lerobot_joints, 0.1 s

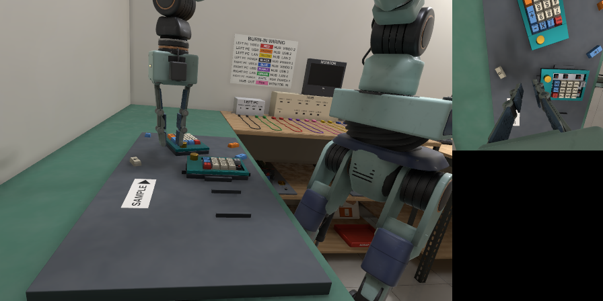R joints -10 56 -45 92 47 54 44, 539 -186 98, -1 1 -100, -99 11 1, 26. Torso joints 409. Camera 748 374 253, -52 -80 -29, -85 52 10
{"j1.pos": -10.0, "j2.pos": 55.6, "j3.pos": -45.3, "j4.pos": 91.5, "j5.pos": 46.7, "j6.pos": 54.1, "j7.pos": 44.1, "grip.pos": 19, "t1.pos": 409.0}

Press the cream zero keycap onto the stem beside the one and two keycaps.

{"j1.pos": -3.8, "j2.pos": 62.6, "j3.pos": -43.9, "j4.pos": 77.6, "j5.pos": 46.8, "j6.pos": 58.2, "j7.pos": 40.3, "grip.pos": 19, "t1.pos": 408.9}
